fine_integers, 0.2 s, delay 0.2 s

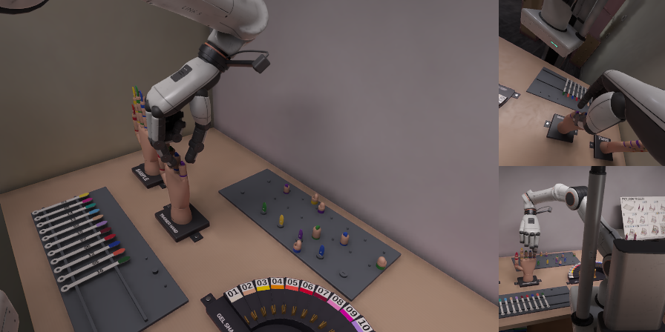R 477 365 203, -5 0 -100, -100 -8 5, 5, tips 22 48 176, 23 86 177, 8 62 104, -14 57 93, -30 56 84. Base. Camera 372 -213 548, 34 77 -54, 92 -40 2
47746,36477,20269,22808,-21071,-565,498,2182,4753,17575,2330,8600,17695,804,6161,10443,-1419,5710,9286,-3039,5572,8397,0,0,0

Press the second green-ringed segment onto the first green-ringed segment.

50783,34742,21965,24025,-20174,-140,138,2172,5302,17497,2429,8115,17629,787,6176,10459,-1416,5701,9301,-2961,5583,8443,-5,-6,0
